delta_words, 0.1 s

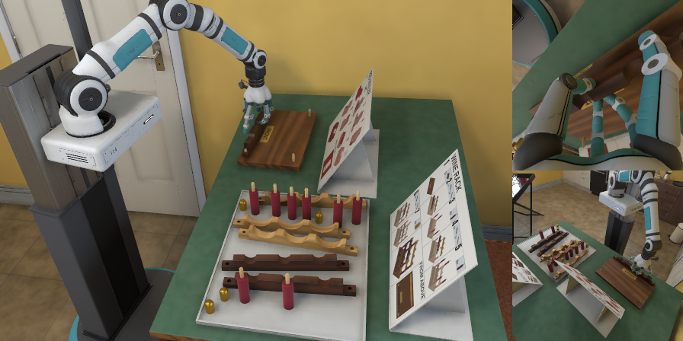R -53 975 1640, 0 100 -5, 96 -2 -26, 19, tips 0 -19 146, 89 -29 145, 9 14 145, -9 14 145, -89 -29 145. Base. Camera 1043, -4 60 80, 100 7 0

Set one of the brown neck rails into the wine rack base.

R down 5 tipaway 0 open 1t500535472i500500500m506473487r496472486l500500500
